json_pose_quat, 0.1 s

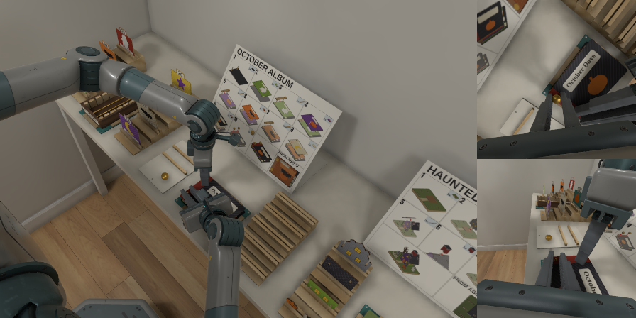R 506 54 47, 23 84 -50, 96 -26 0, 15. L 577 59 44, 0 0 -100, -71 -70 0, 21. Base. Camera 170 -423 922, 47 41 -78, 70 -71 5
{"right": {"position": [0.506, 0.054, 0.047], "rotation": [0.303, -0.687, -0.525, -0.400], "gripper": 0.015}, "left": {"position": [0.577, 0.059, 0.044], "rotation": [0.000, -0.923, 0.386, -0.002], "gripper": 0.021}, "base": [0.000, 0.000, 0.000]}

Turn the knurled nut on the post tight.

{"right": {"position": [0.506, 0.053, 0.044], "rotation": [0.301, -0.689, -0.526, -0.397]}, "left": {"position": [0.577, 0.060, 0.045], "rotation": [0.000, -0.900, 0.436, -0.001], "gripper": 0.010}}
